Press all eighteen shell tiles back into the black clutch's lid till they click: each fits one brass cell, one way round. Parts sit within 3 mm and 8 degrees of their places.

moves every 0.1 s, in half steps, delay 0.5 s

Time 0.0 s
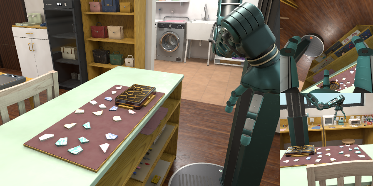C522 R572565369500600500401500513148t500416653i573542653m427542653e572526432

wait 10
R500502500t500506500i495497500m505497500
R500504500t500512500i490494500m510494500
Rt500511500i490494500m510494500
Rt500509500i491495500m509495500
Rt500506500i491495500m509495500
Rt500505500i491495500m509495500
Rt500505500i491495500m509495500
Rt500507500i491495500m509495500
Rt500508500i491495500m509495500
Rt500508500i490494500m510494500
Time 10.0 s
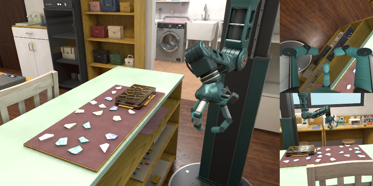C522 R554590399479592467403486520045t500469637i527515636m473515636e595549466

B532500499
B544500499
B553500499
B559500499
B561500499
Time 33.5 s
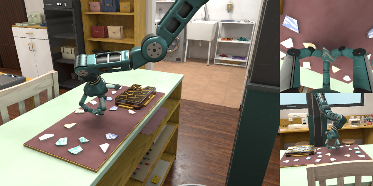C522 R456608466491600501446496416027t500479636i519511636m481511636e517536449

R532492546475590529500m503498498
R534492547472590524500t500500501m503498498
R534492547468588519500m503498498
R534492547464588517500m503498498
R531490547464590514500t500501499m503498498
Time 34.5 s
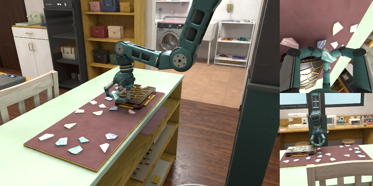C522 R474602491459589521442457569027t500479637i519511636m481511636e544547458

R527496545463588480500i497497498m503497498
R527496545469590479500i497497498m503497498
R527496545473592482500i497497498m503497498
R530498545480594487500i497497498m503497498
R532500546488594492500i497497498m503497498
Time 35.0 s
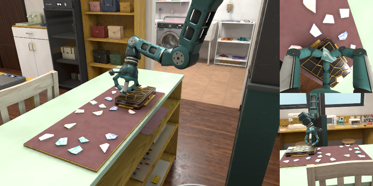C522 R483600504479596516518488598027t500479636i519511636m481511636e545546465

R535502545497596498500i497497498m503497498
R535506545501598498500i497497498m503497498
R529510539501584498500i497497498m503497498
R520516528502560501500i497497498m503497498
R512520515502534501500i497497498m503497498
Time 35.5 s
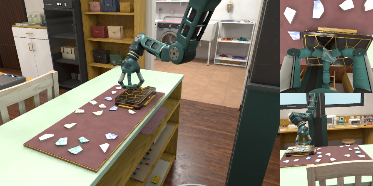C522 R492600516500600500587500549027t500479636i519511636m481511636e546544471

R504516505503514499500i497497498m503497498
R502510501i497497498m503497498
Ri497497498m502497498
Ri497497498m502497498
Ri497497498m502497498
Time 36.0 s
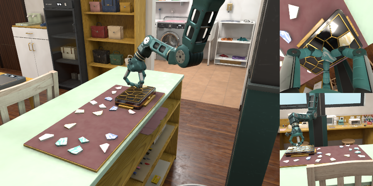C522 R498603525499600499599501484027t500479636i519511636m481511636e551546467

Ri497497498m502497498
Ri497497498m502497498
Ri498497498m502497498
Ri498497498m502497499
Ri498497498m502497499
R497502501i498497499m502497499
R494506501498496499500i498497499m502497499
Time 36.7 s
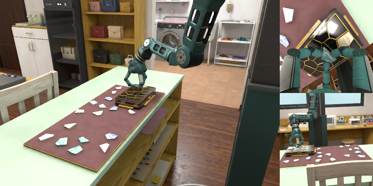C522 R499605525500600500599500483027t500479636i519511636m481511636e551546466

R494510501i498497498m502497498
R497514501500498500500i497497498m502497498
R500516500i497497498m502497498
R500512500i498497499m502497499
R500506500i499498499m501498499
Ri499500500m501500500
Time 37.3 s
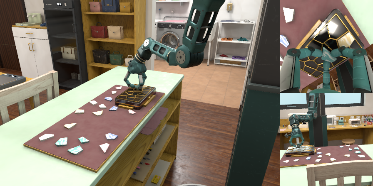C522 R498606525500600500599500485027t500479636i519511636m481511636e550546467

R500502500t500499500i501500500m499500500
Rt500498500i502501500m498501500
R500494500t500497500i502501500m498501500
R500484500t500496500i503502500m497502500
R503482499t500506500i495497500m505497500
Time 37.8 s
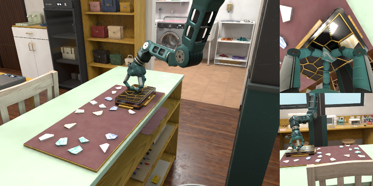C522 R498609525500600500599500485027t500479636i519511636m481511636e550546467

R508488498t500512500i490494500m510494500
R510496500
R504502501t500499500i499500499m501499499
Rt500500499i497498498m503498498
R500502500t500502500i497498500m503498500
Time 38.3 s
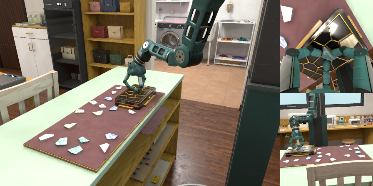C522 R498607525500600500599500485033t500475636i522513636m479512636e550546467

R500502500t500503501i497498501
R500504500t500501501i499500501m500500501
Rt500502499i498499498m502499498
R500502500t500502500i498499500m501500500
R501506498t500501499i498499499m502499499
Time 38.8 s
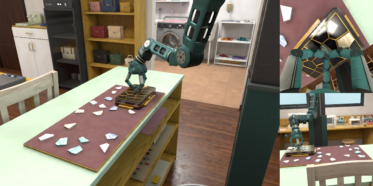C522 R499606525500600500599500485014t500484636i513508635m487507635e551546466

R502514497t500501499i497499499m503498499
R502518497t500500501i501500501m499500501
R503520495t500499501m499500501
R504522493t500501500i499499500m501499500
hold
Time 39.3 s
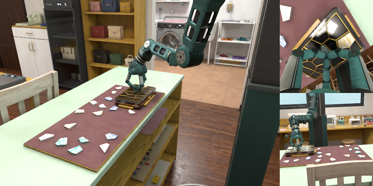C522 R499607525500600500599500485007t500488636i510506635m490506635e551546466

hold
hold
R502500497498500499500t500498501i501500501m499501501
R501482496500498500500t500490503i508505503m491505503
R497464486502486501500t500482503i516509503m483510503
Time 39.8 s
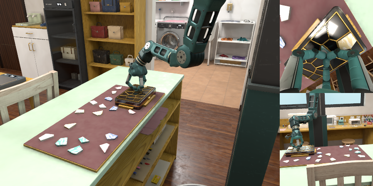C522 R499608525499600501599501485004t500489634i509505634m492505634e551546466

R496458466500468500500t500497502i504502502m495503502
R495464439498444499500t500498500i504502500m496502500
R494472416499424497500t500496500i505503500m496503500
R492484408499416497500t500487500i511506500m489506500
R491492407498414499500t500486505i515508508m486508508
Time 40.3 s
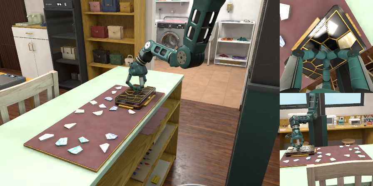C522 R499606524499600501599501487012t500484636i512507635m488507635e552547465

R491502407497414501500t500484514i516509515m484509515
R492508408498414499500t500486514i511506512
R493520406497414498500i508505508m492505508
R494532412497420498500
R497540437498444499500
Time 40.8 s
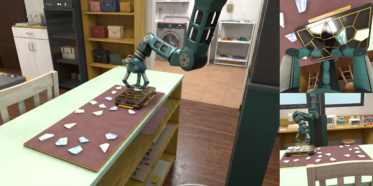C522 R498598505500600502588499547040t500471637i524514637m476514637e553548460

R497542464497468501500
R498532484497486501500t500499500
R499518497
R499508502
R499502502500500500500
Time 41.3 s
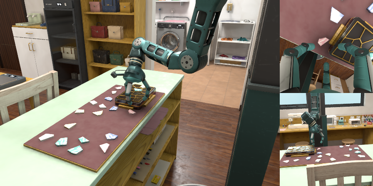C522 R495603480500600501530499595075t500455653i540523652m460523652e552548455

hold
hold
hold
R500510500
R503520499
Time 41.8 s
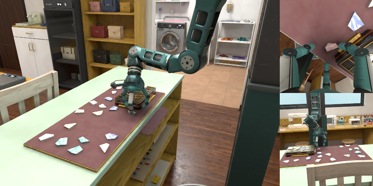C522 R495609478500600500521500598076t500454652i540523652m460523652e552548456

R500522500
R500518500
R500510500
R504506498
R511502491
R520500482
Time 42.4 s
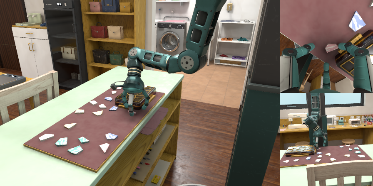C522 R495612477500600500520500598076t500454652i540523652m460523652e552548456

R525500478
R525500478
R513498487
R504496498
R498488503
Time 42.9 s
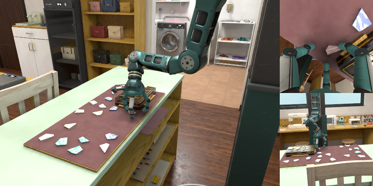C522 R497614476500600500520500598076t500454652i540523652m460523652e554549454

R495480504t500503499i498499500m502499500
R487470508500496500500t500508492i493496492m507496492
R481470514500492500500t500511487i490494487m510494487
R480496515498490499500t500512486i489494486m511494486
R483522510498492499500t500508495i499499500m501499500
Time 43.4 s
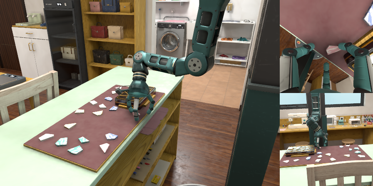C522 R501614473500600500520500598076t500454652i540523652m460523652e557549451

R491526506t500501502i498499501m502499501
R496518502t500496503i497498497m503498497
R500510500t500498498i498499494m502499494
Rt500502495i499499495m501499495
Rt500501498i502501501m498501501
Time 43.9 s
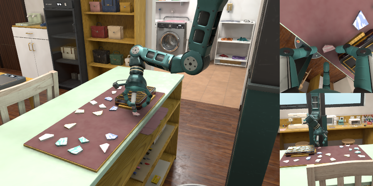C522 R497609475500600500516500599052t500466640i530517641m470517641e553549454

Rt500503497i497499498m502499498
Rt500502499i497498500m503498500
Rt500504499i497498499m503498499
Rt500499500i498499499m502499499
Rt500503499i495497498m504497498
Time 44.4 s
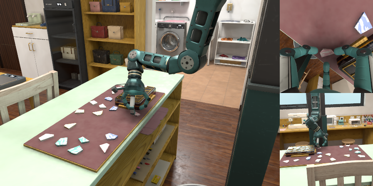C522 R496613476500600499514501599047t500468638i527516637m473516637e552548455

Rt500501500i499500500m501500500
Rm499500501
Ri502501501
hold
hold
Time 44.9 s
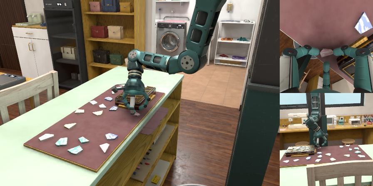C522 R496613476500600499514501599041t500470637i524514636m476514636e552548455

R501518503500502500500
R502532504502504501500t500504500i498499500m503498500
R502528501t500506500i496497500m504497500
R500520500m505497500
R500510500500500500500t500504500i496497500m505497500
Rt500503500i496497500m505497500
Rt500498500i499500500m501500500
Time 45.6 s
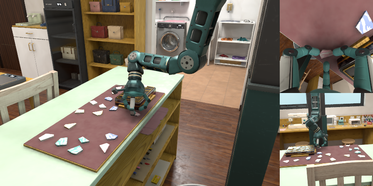C522 R496617476500600500516500599039t500472637i524514636m476514637e551548456

Rt500500499i497498498m503498498
Rt500501498i497498497m503498497
Rt500503499i496498498m504498498
R500498500
R500490500t500502499
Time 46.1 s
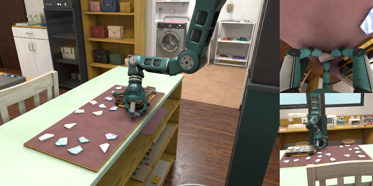C522 R496619476500600500516500599028t500478637i519511637m481511637e551548456

R500478500502498501500
R502460504506492509500
R503446509511484522500
R506440516525468541500
R509440523541452554500
